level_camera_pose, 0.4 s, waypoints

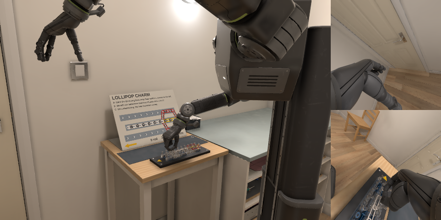R 33 424 975, 0 100 0, -82 0 -57, 0, tips 14 35 91, 16 44 93, 6 38 52, -9 36 47, -18 35 43. L -281 6 636, 0 100 0, 100 0 -8, 81, tips 13 10 103, 18 -89 104, 3 -89 105, -11 -90 102, -24 -88 86. Base. Camera 466, 0 23 97, 100 -1 0
R508606494500600500418500443000t500500500i500500500m500500500r500500500l500500500 L430501409500600500600500492081t500500500i500500500m500500500r500500500l500500500 B500500500

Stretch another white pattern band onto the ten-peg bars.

R513606495500600499418500443001t501506496i502494495m500500501r500500501l501499501
